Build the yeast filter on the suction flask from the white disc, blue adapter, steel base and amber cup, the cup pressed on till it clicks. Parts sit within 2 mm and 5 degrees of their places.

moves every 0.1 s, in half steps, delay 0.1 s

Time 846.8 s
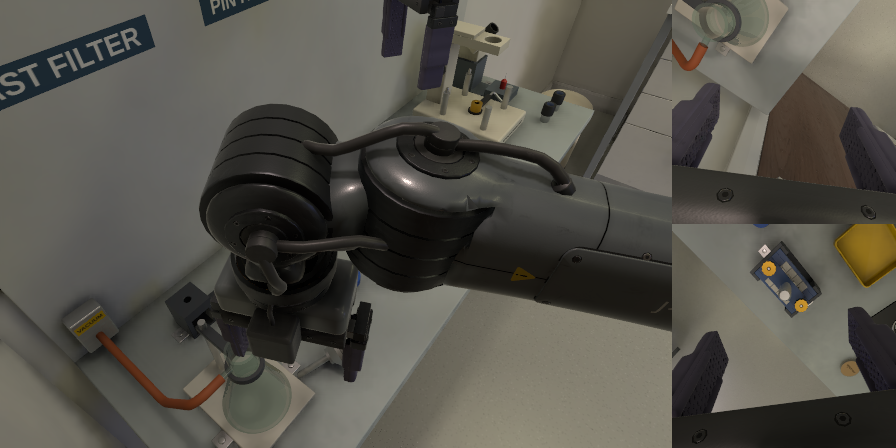C546 R522566383498600495464504593094e609535379 L489593297497600505598504478094e579545274

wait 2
Re496498511
Re494494518
hold
Re496496509
hold
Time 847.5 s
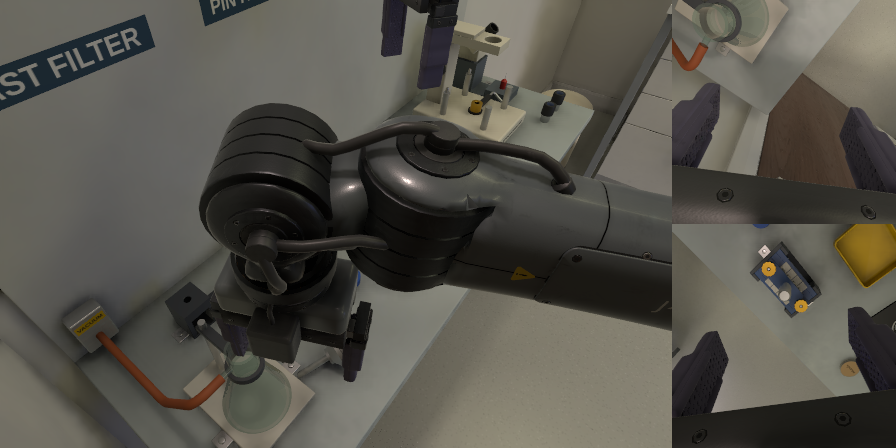C546 R522566383497600495464504593094e609535381 L489593297497600505598504478094e579545274

hold
hold
B499499498
B492492488
B481482471
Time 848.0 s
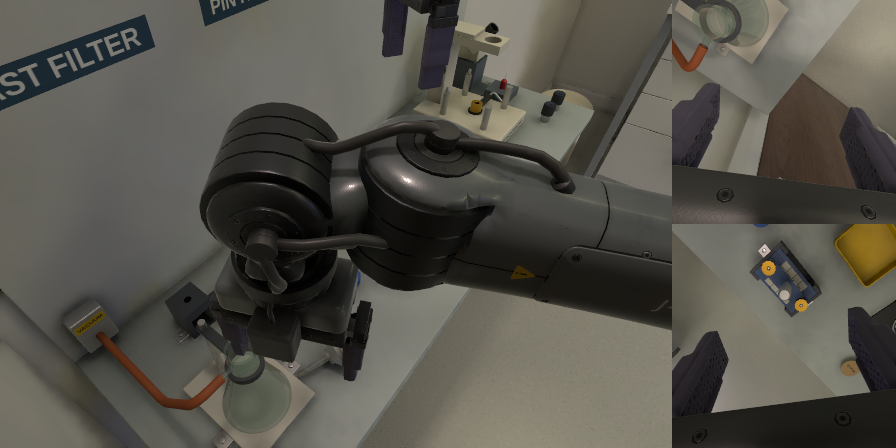C546 R523566384497600495465504594094e609534382 L490593298497600505597504478094e579545274

B470472455
B463466445
B461464441
B463466444
B470472454
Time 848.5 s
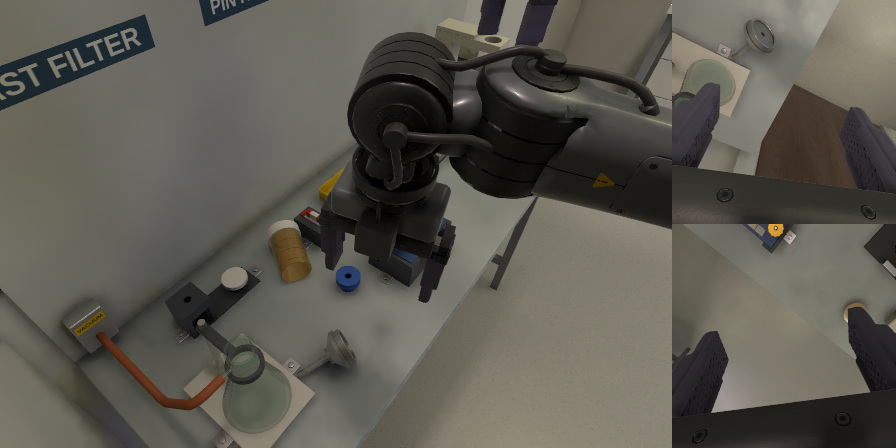C546 R562566401497600495483504598094e642534383 L513593323498600505592504460094e594545282

B480481469
B492491486
hold
hold
hold
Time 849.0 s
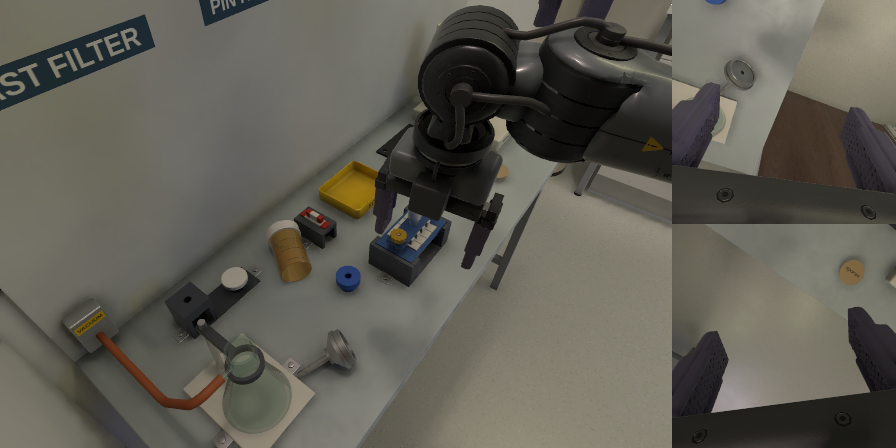C546 R578566406496600495491504599094e661534382 L524593332498600505588504453094e604545285

hold
hold
hold
R500502500 L500502500
R500510500e500510500 L500510500e500510500
R500524500e500524500 L500524500e500524500
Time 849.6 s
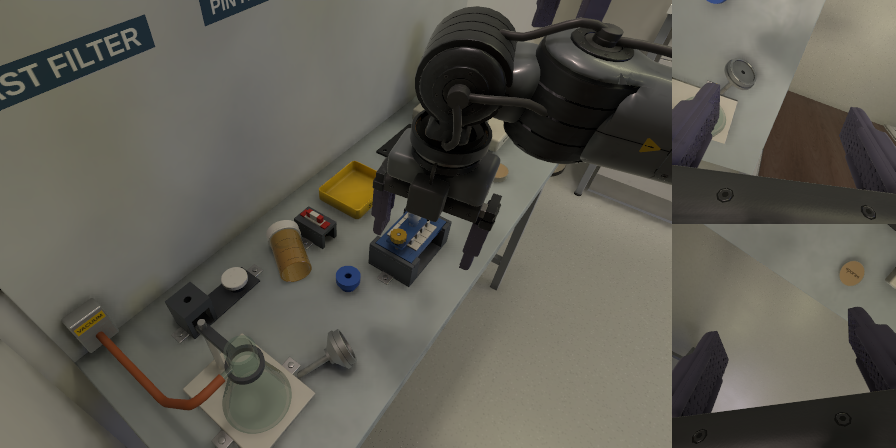C546 R578567406496600496491504599094e661534382 L524594332498600505588504453094e603545286

R502536500e500536500 L500536500e500536500
R500544500e501542498 L500544500e500540500
R500550500e501542496 L500550500e502542501
R500546498e500542498 L500546500e502540501
R500540500e500540500 L500540500e500540500
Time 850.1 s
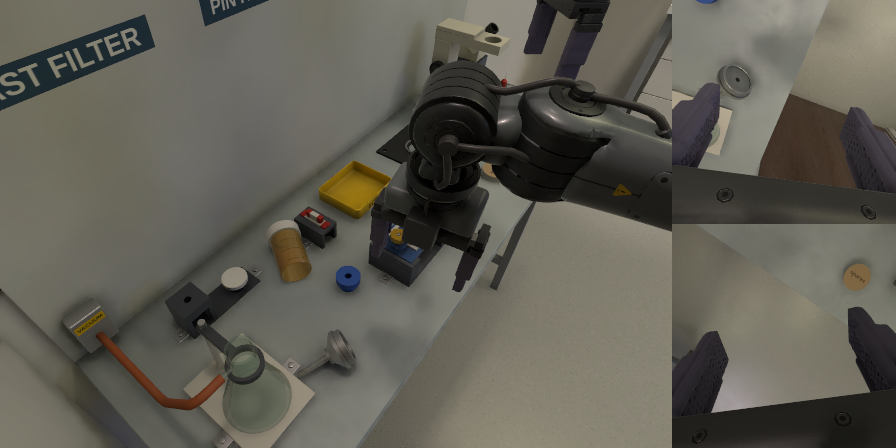C546 R578578406496600495491504599094e661544381 L524605332499600505588504453094e604554286

R500538500e500540500 L500538500e500540498
R500540500e500540500 L500540500e500540500
R500542500e500540500 L500540500e500540500
R500540500e500540500 L500540500e500540500
R500538500e500540500 L500540500e500540500
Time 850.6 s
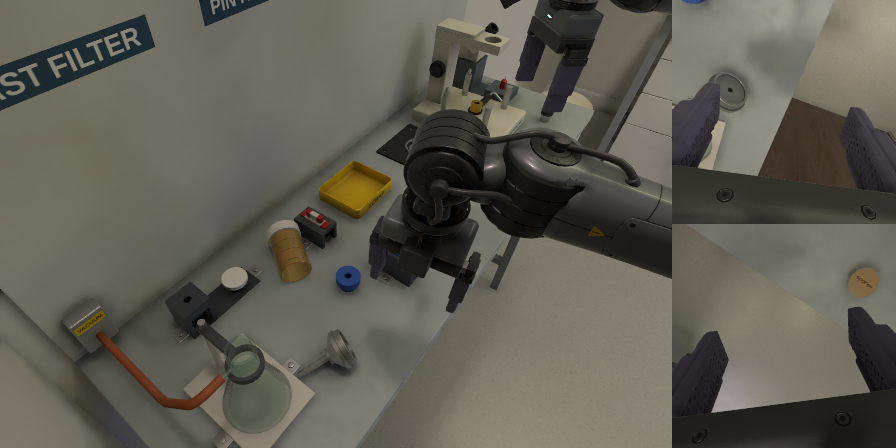C546 R578590406496600495491504599094e661555381 L524617332498600505588504453094e604565286

R500538500e500540502 L500538500e500540500
R500538500e500540502 L500538500e500540500
R500540500e500540500 L500538500e500540500
R500540500e500540500 L500540500e500540500
R500536500e500540502 L500536500e500540498
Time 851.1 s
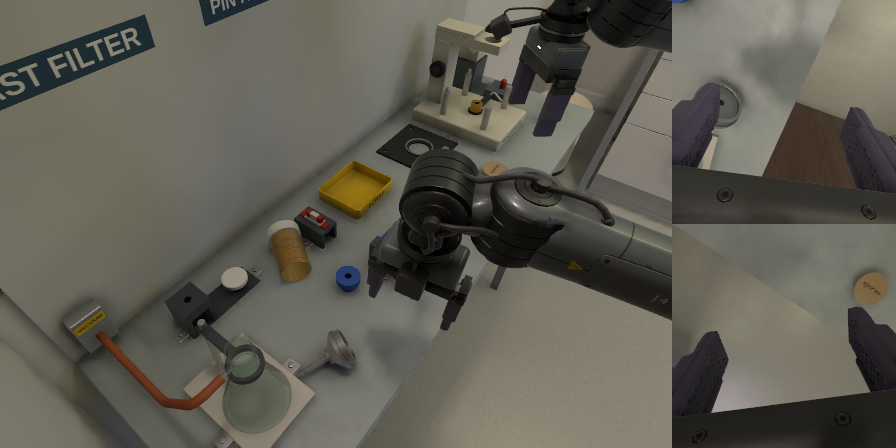C546 R578600406496600495491504599094e661566381 L524628332498600505588504453094e604576286

R500526500e499538504 L500526500e497540497
R500512500e499522504 L500512500e498524499
hold
hold
hold
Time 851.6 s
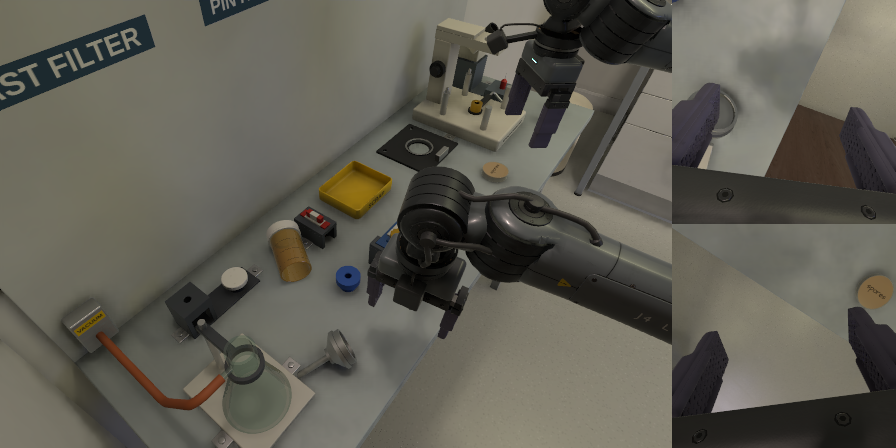C546 R578605406496600496491504599094e661573382 L524632332498600505588504453094e603584285

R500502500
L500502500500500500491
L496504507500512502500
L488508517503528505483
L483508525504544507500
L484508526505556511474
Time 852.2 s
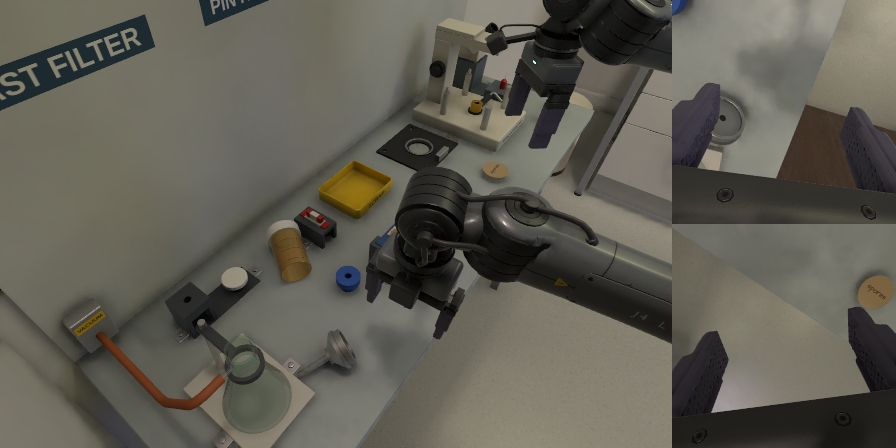C546 R578605406496600495491504599094e661573382 L522633334497600507583506444094e603584287

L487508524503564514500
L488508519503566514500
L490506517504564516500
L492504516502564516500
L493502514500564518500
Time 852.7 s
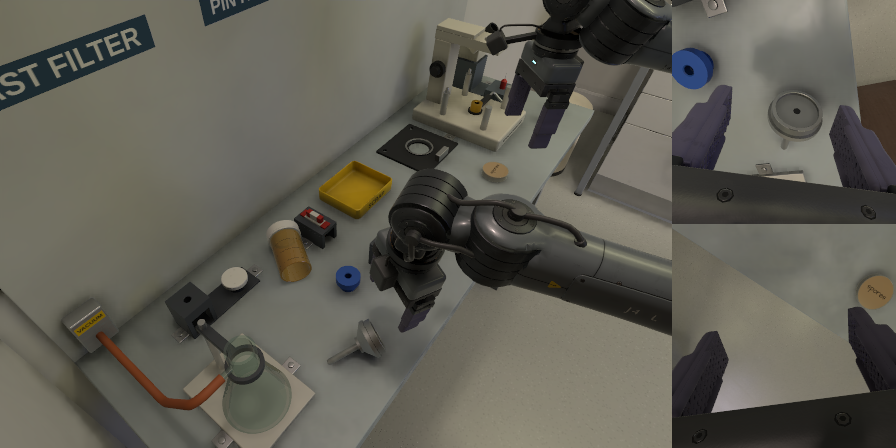C546 R578605406496600496491504599094e661573382 L519635340491599514537516408070e605583292

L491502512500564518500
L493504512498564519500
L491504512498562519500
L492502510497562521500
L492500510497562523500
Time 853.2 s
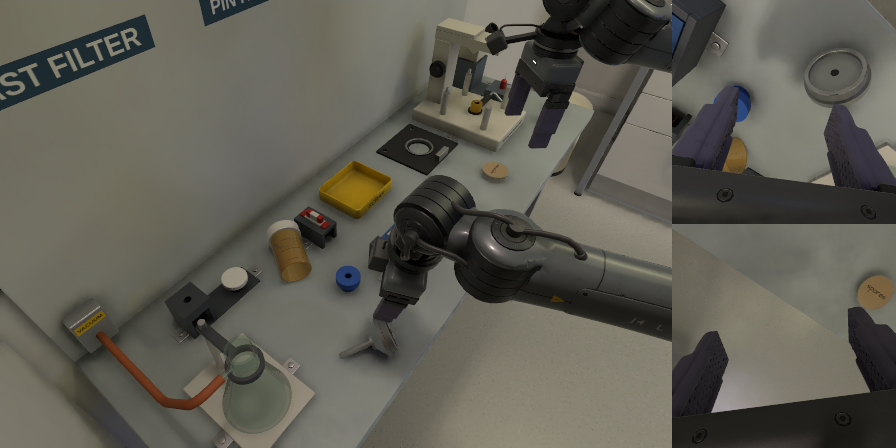C546 R578605406496600495491504599094e661573382 L516636344484597521474516405068e605583292

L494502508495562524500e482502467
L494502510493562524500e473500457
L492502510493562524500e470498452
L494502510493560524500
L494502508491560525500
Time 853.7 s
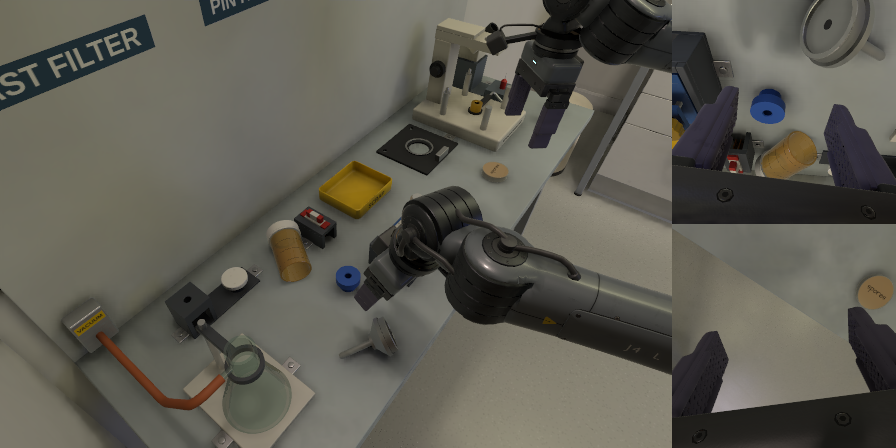C546 R578605406496600495491504599094e661573382 L515636346477593528422499437068e600583282

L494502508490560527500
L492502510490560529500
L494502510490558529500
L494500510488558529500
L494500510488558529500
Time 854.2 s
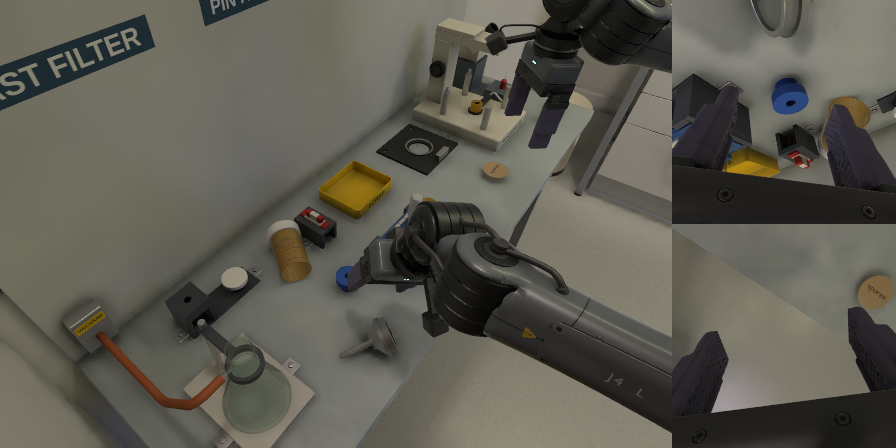C546 R578605406496600495491504599094e661573382 L513637349470589534404472490068e587580264

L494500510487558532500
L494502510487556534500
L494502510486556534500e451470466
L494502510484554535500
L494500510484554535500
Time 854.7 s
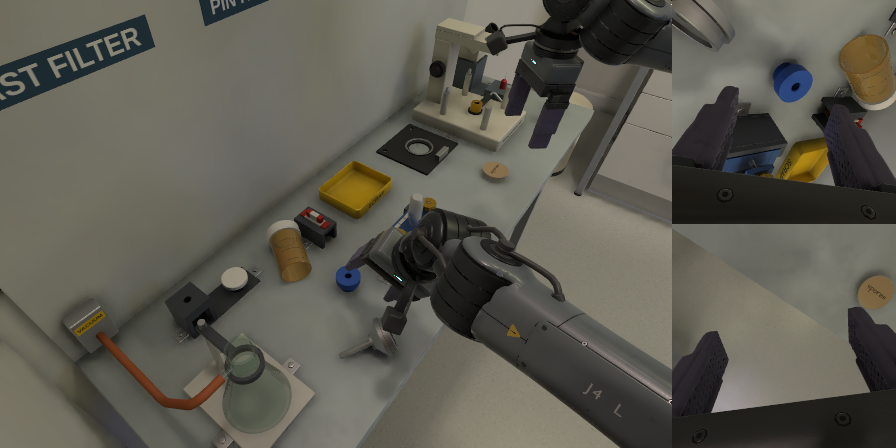C546 R578605406496600495491504599094e661573382 L511637352464584541427447544068e571571252

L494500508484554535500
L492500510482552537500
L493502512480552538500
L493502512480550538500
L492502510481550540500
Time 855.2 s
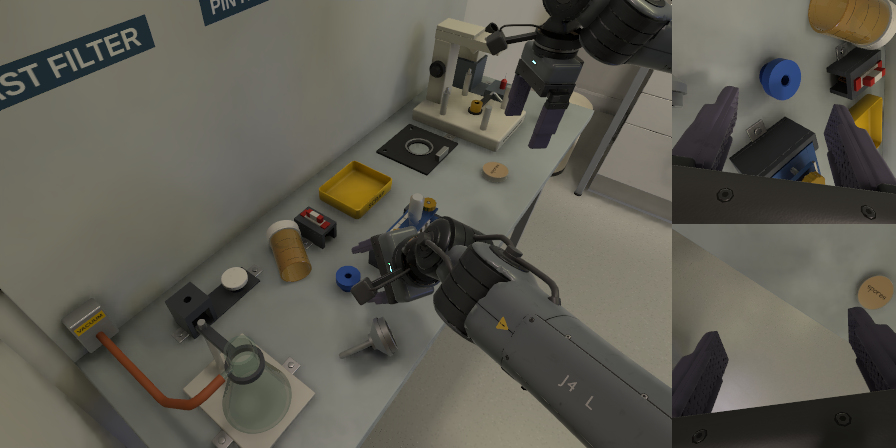C546 R578605406496600496491504599094e661573382 L509637355459578547480442579068e558563248

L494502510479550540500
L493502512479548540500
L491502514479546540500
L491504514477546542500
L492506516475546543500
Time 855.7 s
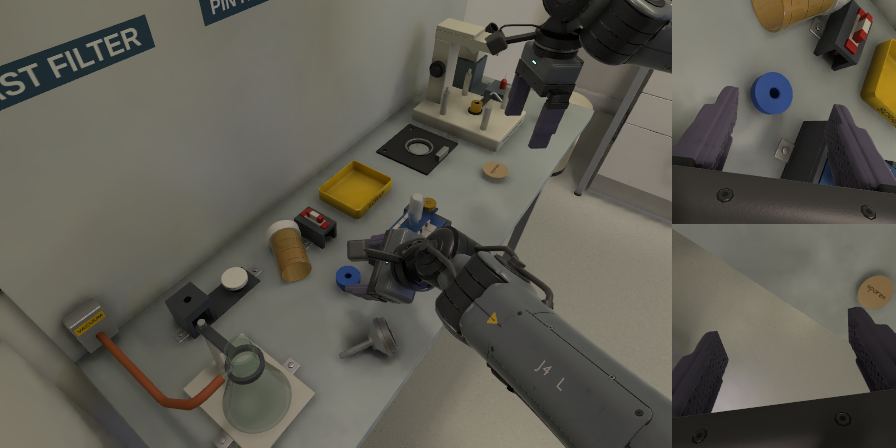C546 R578605406496600496491504599094e661573382 L507638358453571553538462584068e549557250

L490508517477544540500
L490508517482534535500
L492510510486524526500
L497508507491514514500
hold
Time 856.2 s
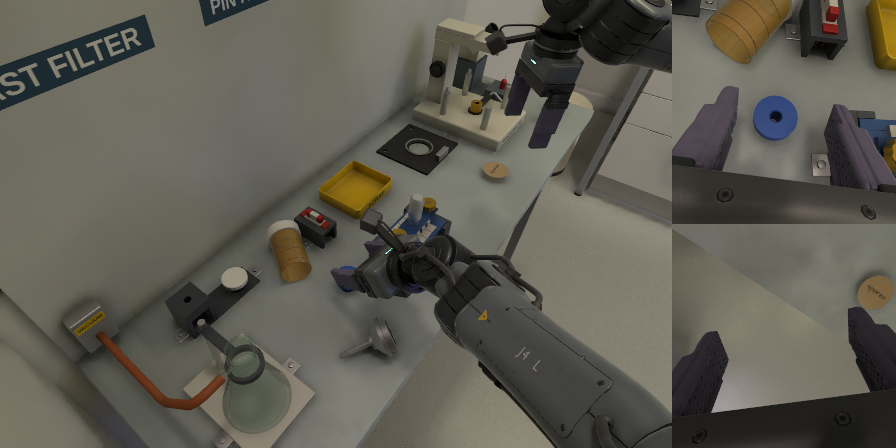C546 R578605406496600496491504599094e661573382 L505640362449565557573497568068e544557255

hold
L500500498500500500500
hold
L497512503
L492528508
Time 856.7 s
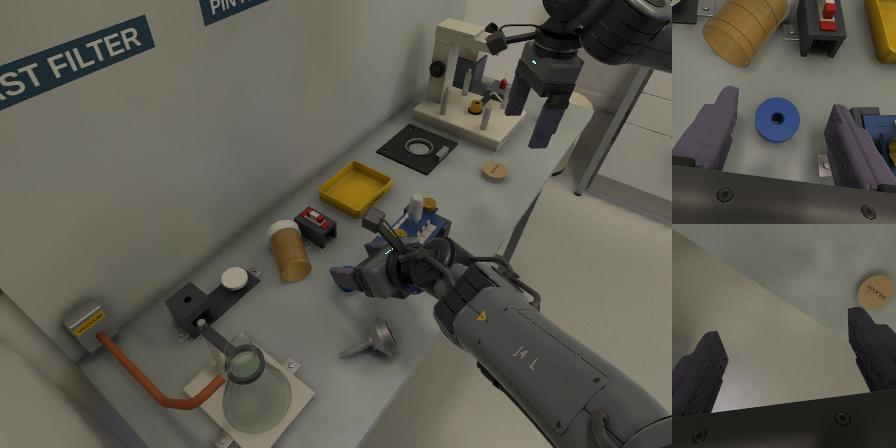C546 R578605406496600495491504599094e661573382 L504641362449564557575500566068e544557255

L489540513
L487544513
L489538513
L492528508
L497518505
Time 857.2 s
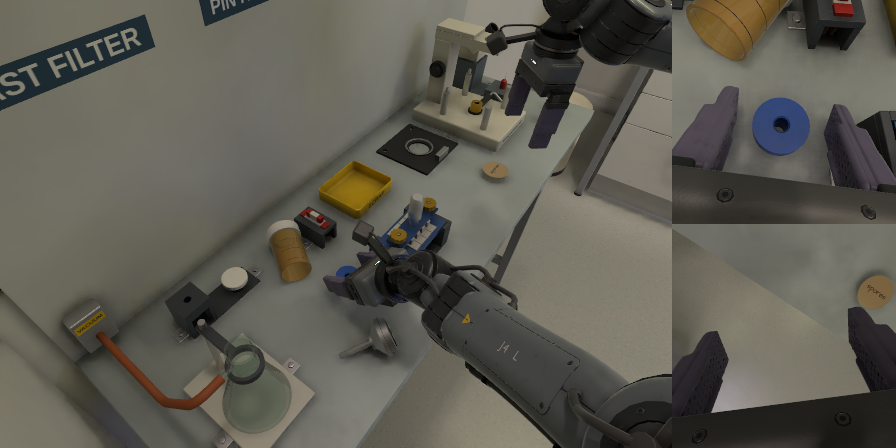C546 R578605406496600496491504599094e661573382 L501651365449564558575500566068e547562262

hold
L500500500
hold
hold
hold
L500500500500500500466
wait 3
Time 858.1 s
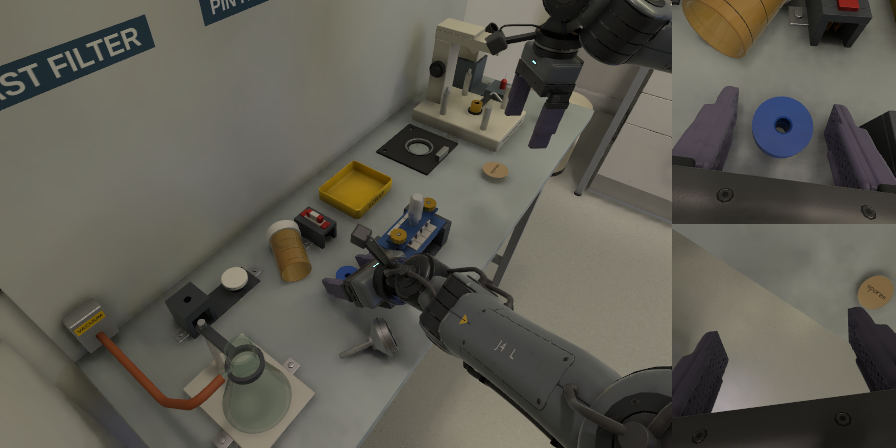C546 R578605406496600495491504599094e661573382 L501652366449564557575500566068e548564264

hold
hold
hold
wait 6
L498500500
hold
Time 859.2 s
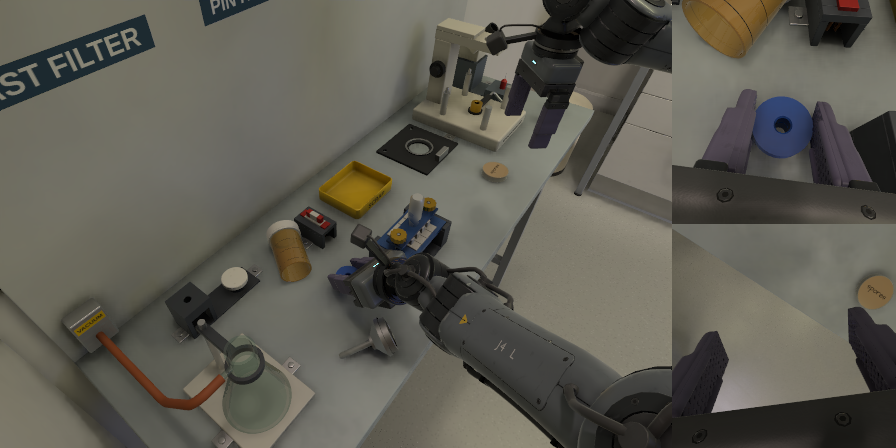C546 R578605406496600495491504599094e661573382 L501652366449564557575500566043e548564264

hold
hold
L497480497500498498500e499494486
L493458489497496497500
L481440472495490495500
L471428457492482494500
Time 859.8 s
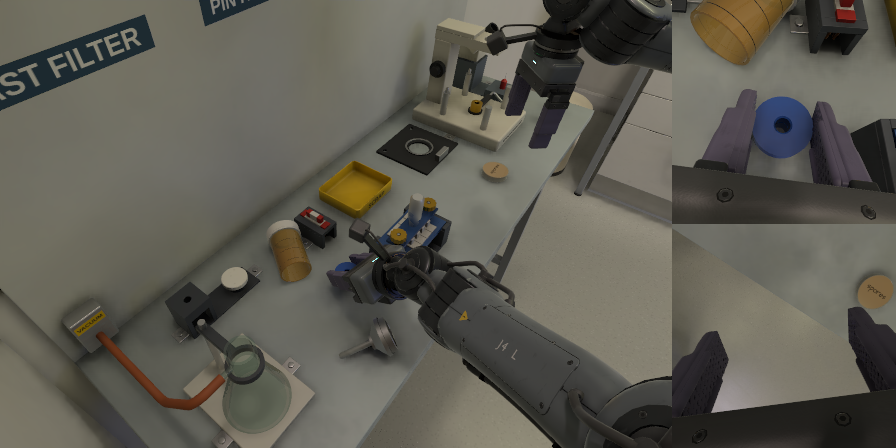C546 R579605406496600495491504599094e661573382 L500648365449565556574500568043e546562261

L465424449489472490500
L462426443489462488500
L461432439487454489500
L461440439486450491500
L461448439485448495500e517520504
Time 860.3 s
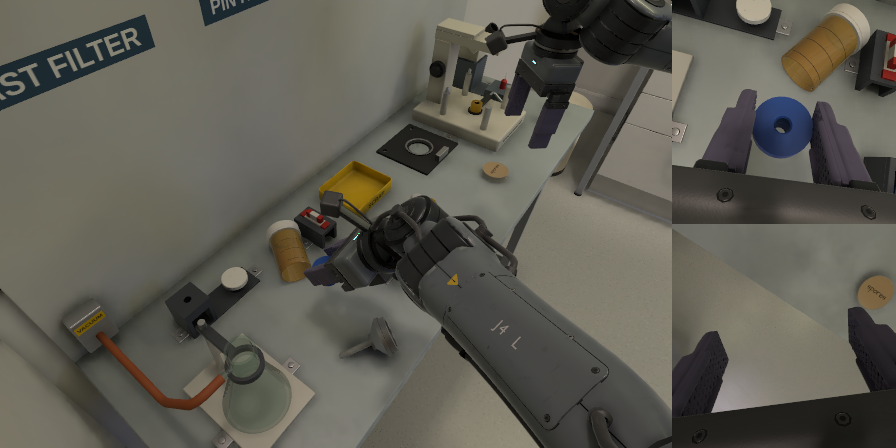C546 R578605406496600495491504599094e661573382 L490627349441575529547502588043e540550251

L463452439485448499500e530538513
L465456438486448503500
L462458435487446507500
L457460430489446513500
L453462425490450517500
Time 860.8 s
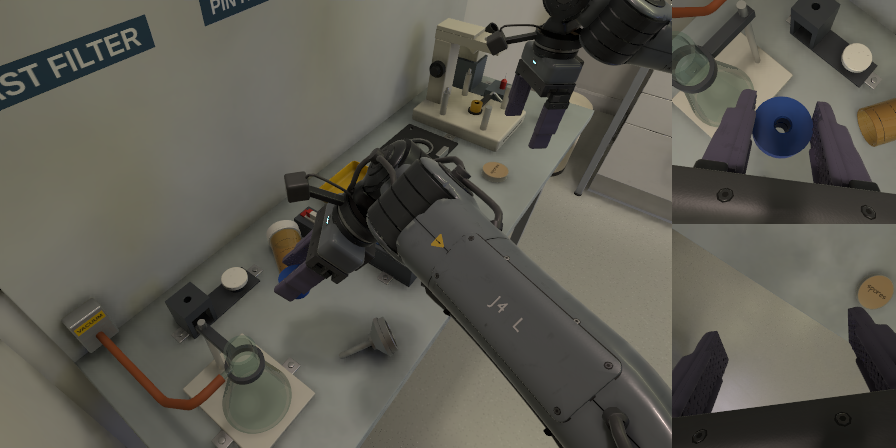C546 R578605406496600495491504599094e661573382 L480615334435576494505512599043e546557254

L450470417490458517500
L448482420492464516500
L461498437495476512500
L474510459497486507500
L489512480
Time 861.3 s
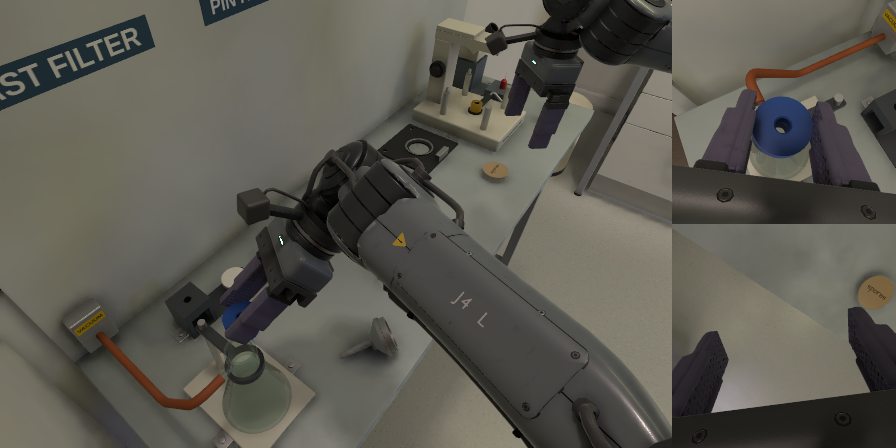C546 R578605406496600495491504599094e661573382 L467608314433564464467518593043e541553254

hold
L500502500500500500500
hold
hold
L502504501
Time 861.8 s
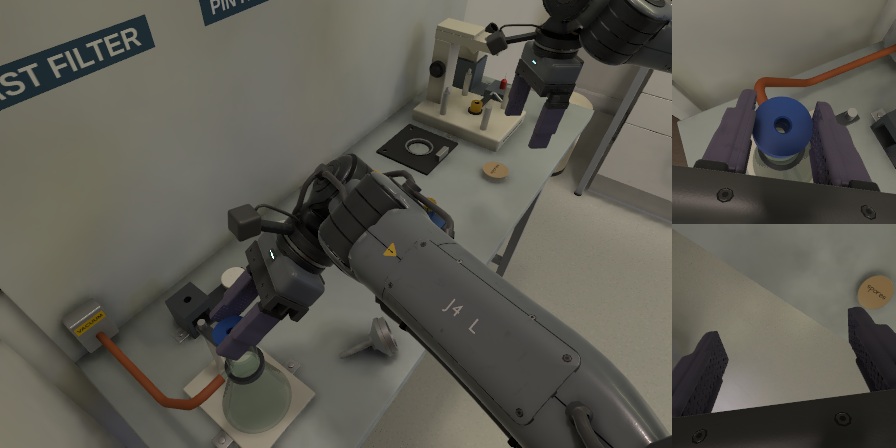C546 R578605406496600495491504599094e661573382 L466610311433563461464517592043e540552253

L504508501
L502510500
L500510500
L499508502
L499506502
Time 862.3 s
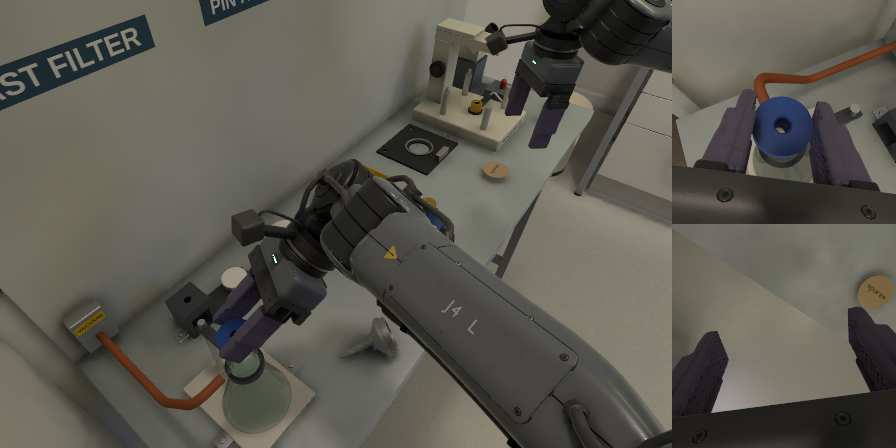C546 R578605406496600495491504599094e661573382 L466612311433563462464517592043e540552254

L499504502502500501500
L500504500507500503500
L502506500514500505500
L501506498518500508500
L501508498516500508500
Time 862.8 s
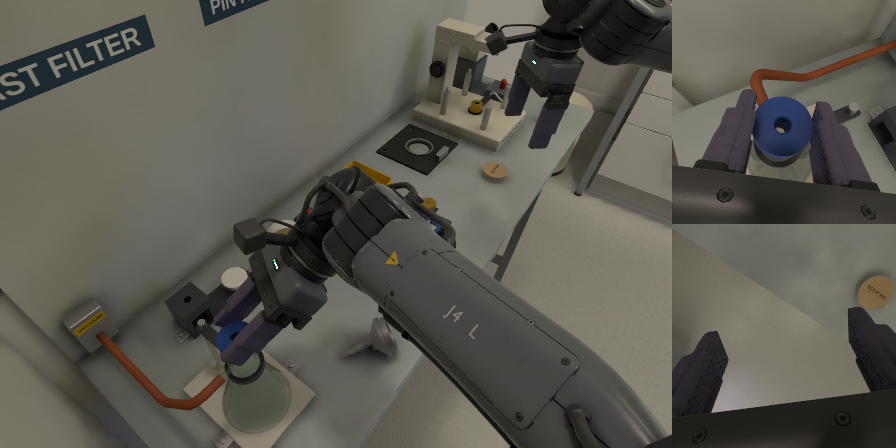C546 R578605406496600495491504599094e661573382 L466613311431564465464512592043e540551252

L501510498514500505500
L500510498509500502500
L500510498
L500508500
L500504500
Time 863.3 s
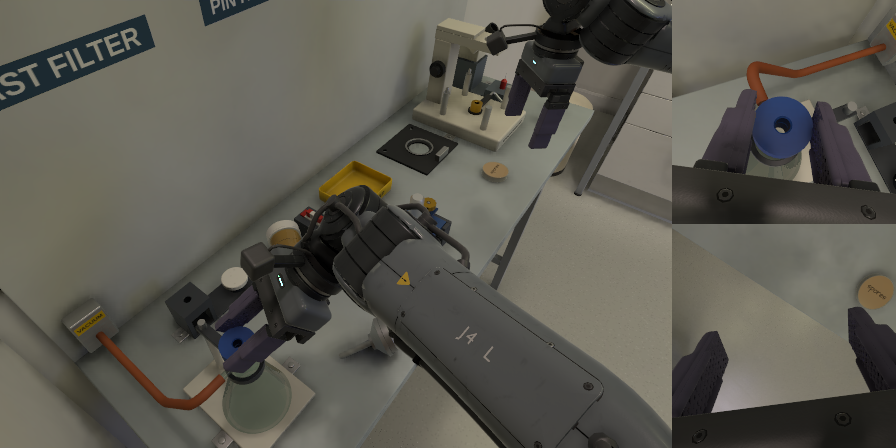C546 R578605406496600495491504599094e661573382 L466616310429564472463500593043e540548249

hold
hold
L500502500500500500525
hold
hold
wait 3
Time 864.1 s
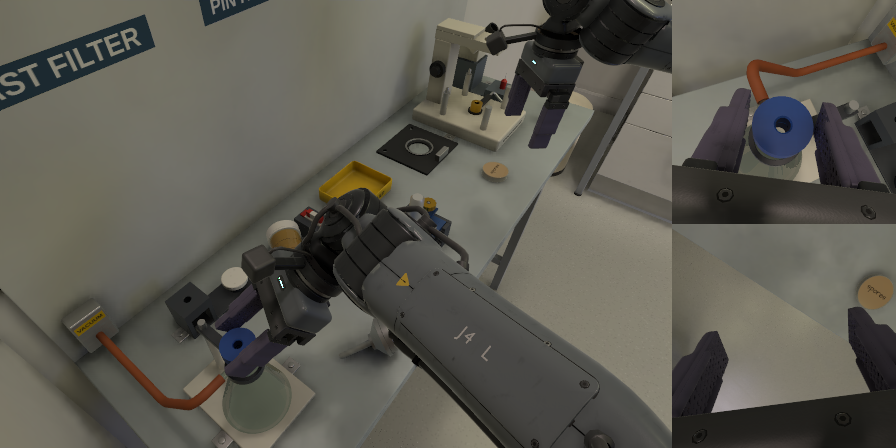C546 R578605406496600495491504599094e661573382 L466617310429564472463500593058e539548249

hold
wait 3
L509476502
L518452508502498501506
L532450513511490502500
L543458518523480503511
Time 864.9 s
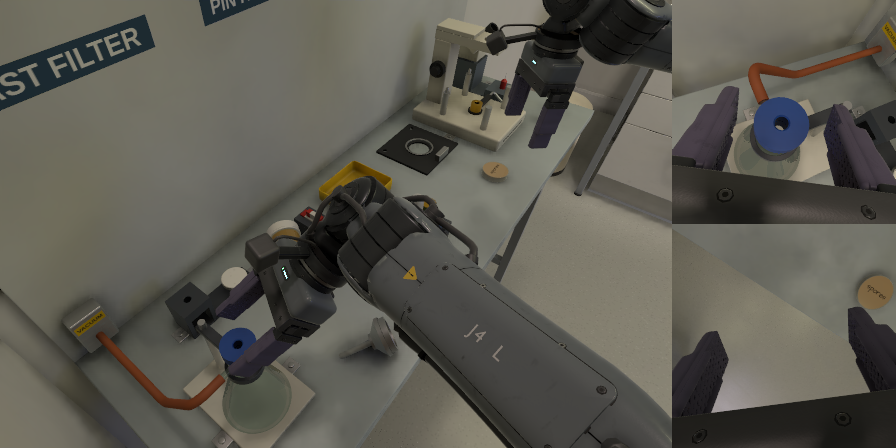C546 R578605406496600495491504599094e661573382 L469610311429564472462498592068e542549247

L553476522536468506500
L555490526547460505514
L551500525548454505500
L546508522548452505500
L540512519548450505500
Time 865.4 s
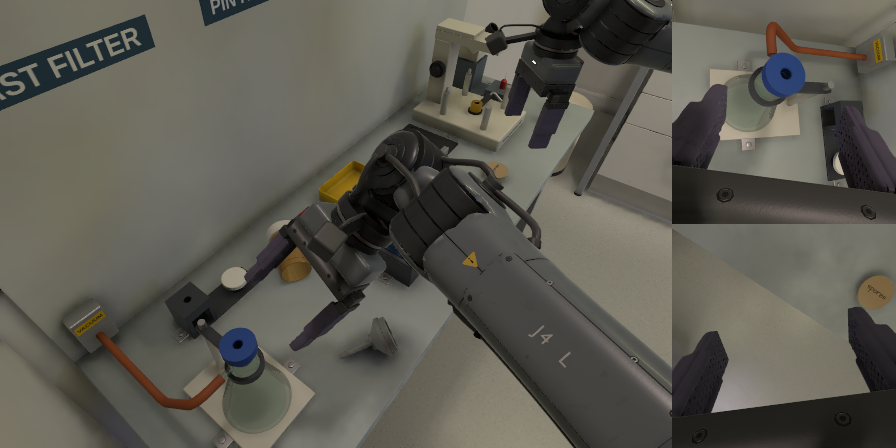C546 R578605406496600495491504599094e661573382 L482606317435571474437468571084e550556247

L537514516547450505500
L533516517544450504500
L530516515544448502500
L530518513544446502500
L530518513542446502500
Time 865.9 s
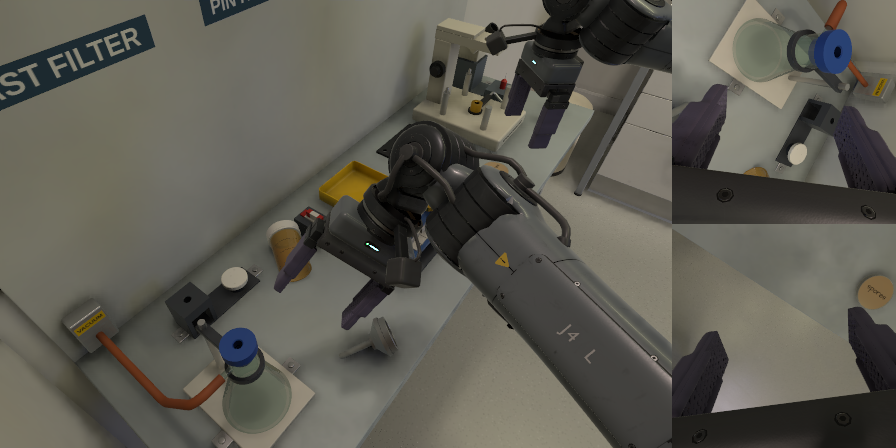C546 R578605406496600495491504599094e661573382 L492609322444580478417445514084e556563250

L528518514539446501500
L528518514537446501500
L528522514537444499500
L528522512537442499500
L528524512535442500500e517516519
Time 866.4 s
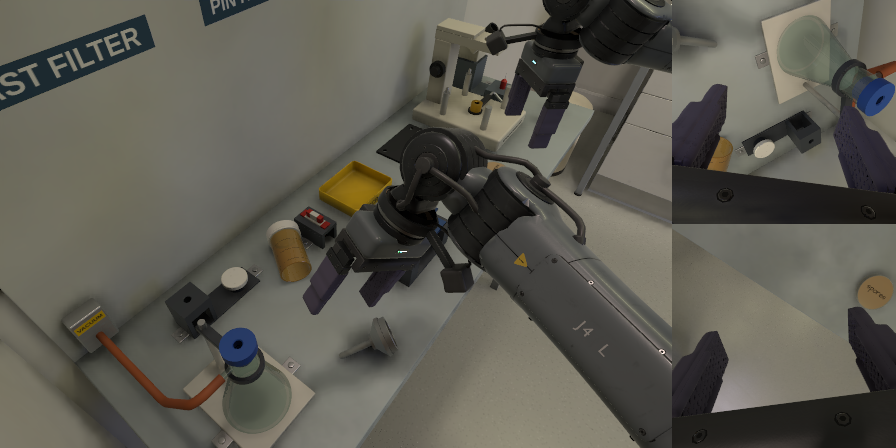C546 R578605406496600495491504599094e661573382 L500615326453587483428451451084e563569254

L529526512533442498500
L530528513532440497500
L530530515530440497500
L533536517528438497500
L535542516528438495500
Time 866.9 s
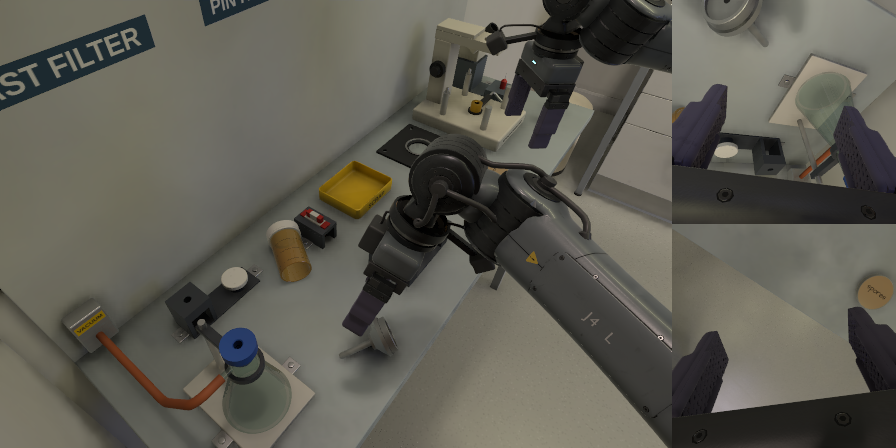C546 R578605406496600496491504599094e661573382 L508622329464592488470476408084e569574260

L539552517525440494500
L541560519523444494500
L533558517518456496500
L521546511510472498500
L509524504504486499500
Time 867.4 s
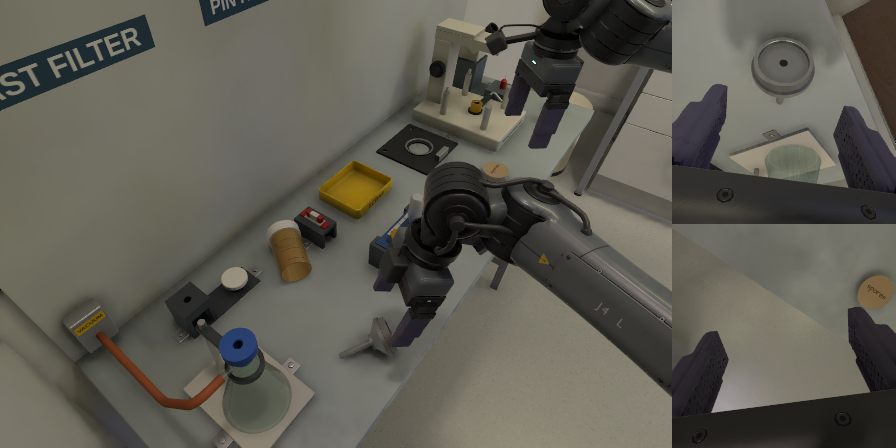C546 R578605406496600496491504599094e661573382 L518637334474596492522498402084e583581271

L502508500
hold
L500500500
L498502500
L496518499
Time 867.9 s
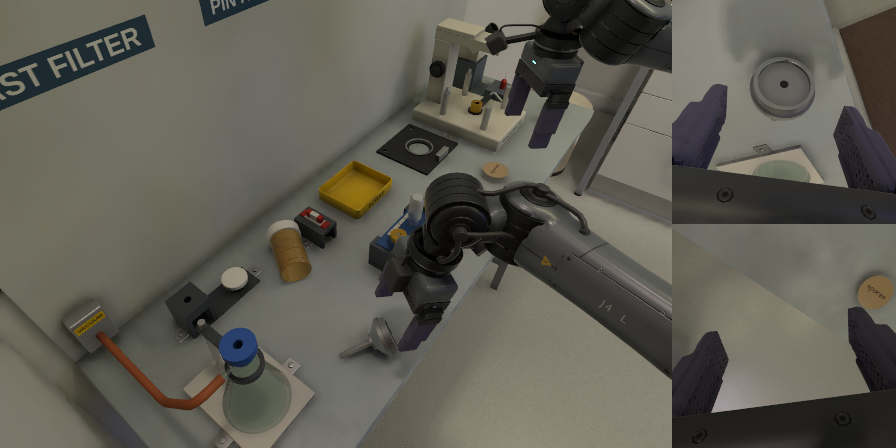C546 R578605406496600495491504599094e661573382 L520640334475596492528500404084e587582274

L494536499
L496548501501500498500
L496550499
L495540497
L497528497
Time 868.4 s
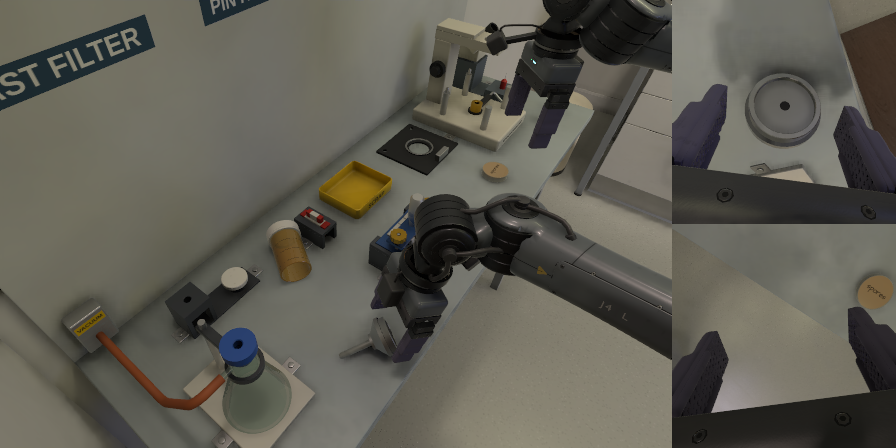C546 R578605406496600496491504599094e661573382 L518650334476597493528500404084e595584283

L498516499
hold
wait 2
L500500500500500500460
L500500500500500500460
L500500500500500500460
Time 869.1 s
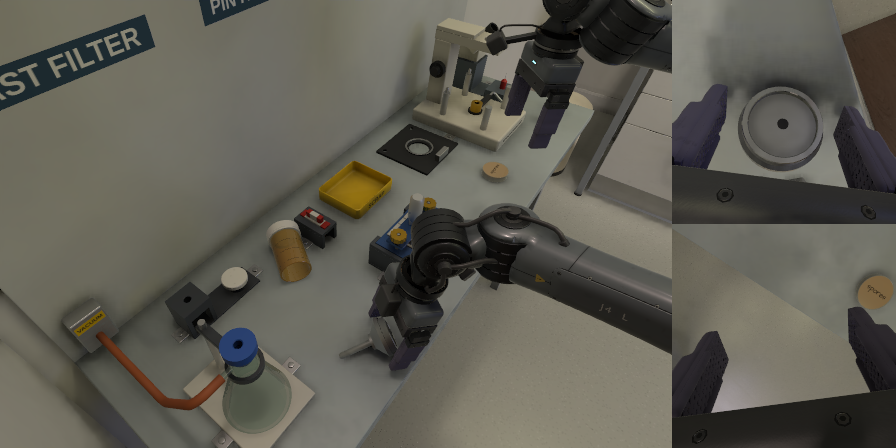C546 R578605406496600495491504599094e661573382 L518654334476597493528500404084e597584286

hold
L500500500500500500460
L500500500500500500460
L500498500500500500490
L500498500500500500490
L500500500500500500490
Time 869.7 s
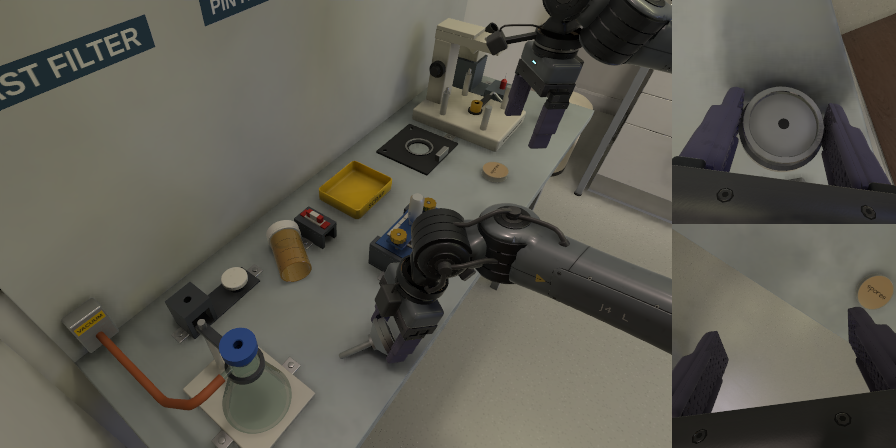C546 R578605406496600495491504599094e661573382 L518654334476597493528500404060e597584286

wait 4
L496474499500508500500
L491448496499518502500
L479428491495532503500
L472420488493544504500
L471424488493550506500
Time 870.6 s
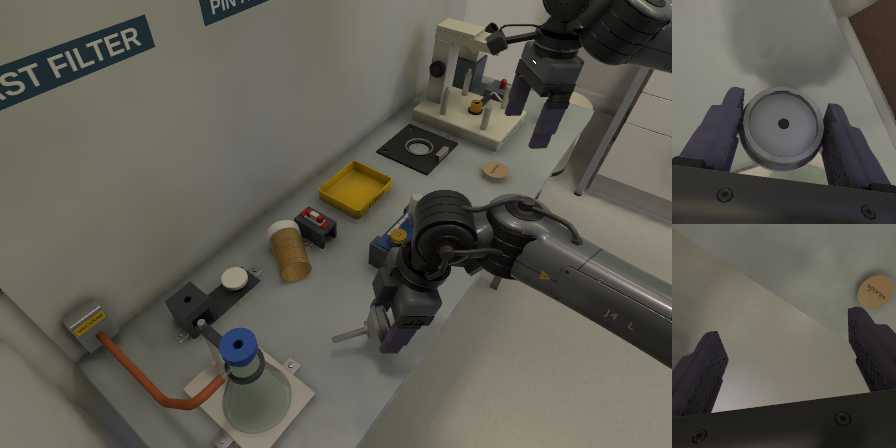C546 R578605406496600495491504599094e661573382 L515642333473596495510498401060e593583278

L473438490491552506500
L477448491490552509500
L477454491490552509500
L477460491490552509500
L480464492488552511500
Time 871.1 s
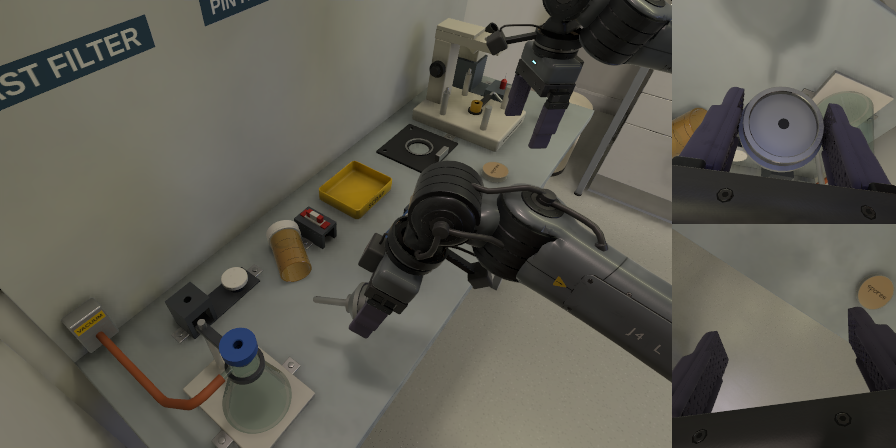C546 R578605406496600495491504599094e661573382 L508626330466594502461488409060e592581270

L482466494486552511500
L482466492486552511500
L480468494487550513500
L482470494485550514500
L482472494483550514500
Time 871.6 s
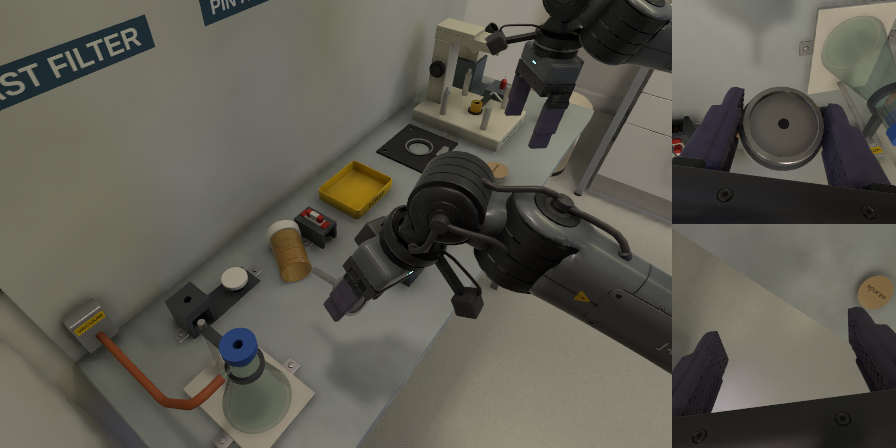C546 R578605406496600495491504599094e661573382 L503617328458590509425471440060e597582270

L482472494483548514500
L484472493483548514500
L482474494483548516500
L482474494481548517500
L482474492479546517500
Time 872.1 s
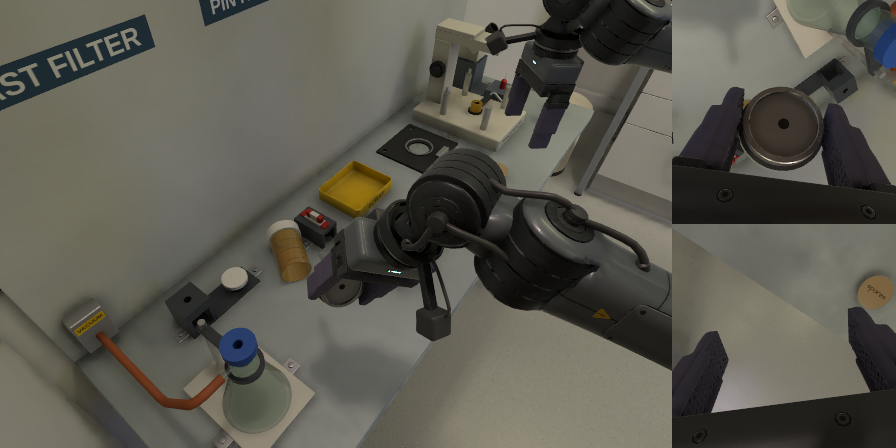C546 R578605406496600495491504599094e661573382 L498610326451586516413453486060e602582275

L482476492480546519500
L482476494480546519500e505502521
L482476494478546520500e498502519
L480476494478544520500
L479476491476544520500
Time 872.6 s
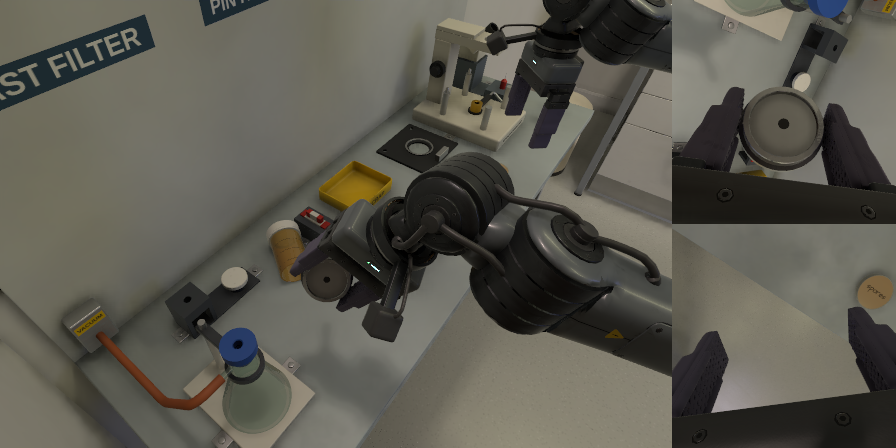C546 R578605406496600496491504599094e661573382 L493603325444580522428440534060e602583279

L479476491476544520500
L480478492476542522500
L480478492474542522500
L479478491473542523500
L477478489475540524500e470486443
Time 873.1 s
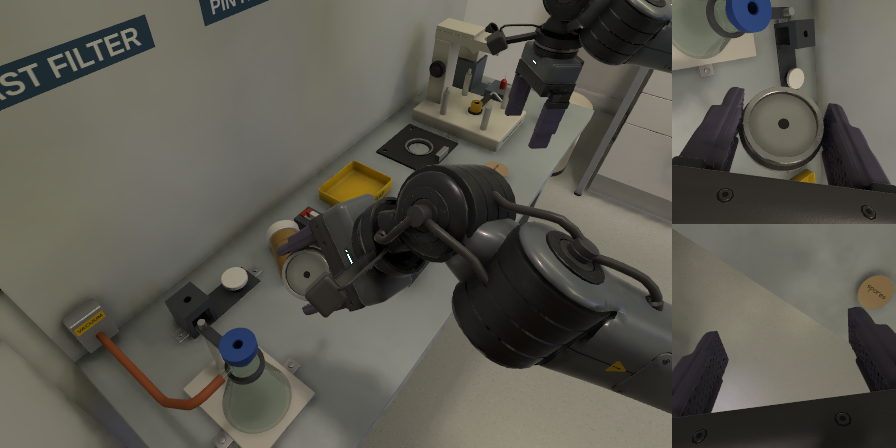C546 R578605406496600495491504599094e661573382 L487597322439574528463442573060e596582272

L475480489475540524500e472482441
L474480488473538525500e471478439
L472480486471538525500e472474441
L470482487471538525500
L466482486472536527500
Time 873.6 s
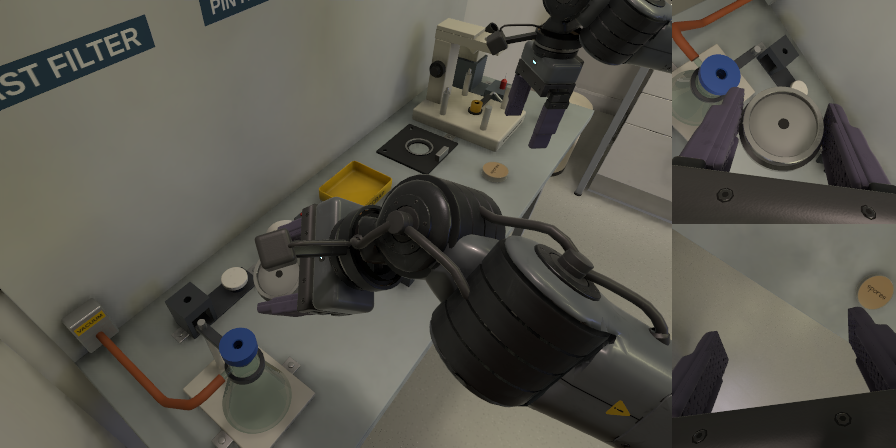C546 R578605406496600495491504599094e661573382 L480592319433567533507461592060e588577256

L461486483470536528500
L456496478470534528500
L453504476472530527500
L465514482476524522500e486482477
L476518487485516516500e495490489
